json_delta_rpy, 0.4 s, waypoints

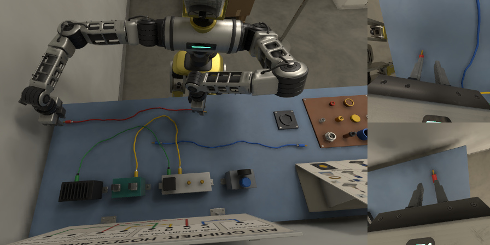R 390 -610 948, 3 -22 -97, -99 -13 0, 29. L 289 30 947, 3 22 -98, 99 -14 0, 28. Base. Camera 654 -23 1670, -38 -4 -93, -8 100 -1

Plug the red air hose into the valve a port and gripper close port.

{"right": {"position": {"x": -16.7, "y": -5.3, "z": -41.8}, "rotation": {"roll": 0.0, "pitch": 0.0, "yaw": 0.1}}, "left": {"position": {"x": -22.0, "y": -3.6, "z": -42.1}, "rotation": {"roll": -0.1, "pitch": 0.4, "yaw": 2.5}}, "base": {"forward": 0.1, "left": 0.0, "turn_left": 0.0}}
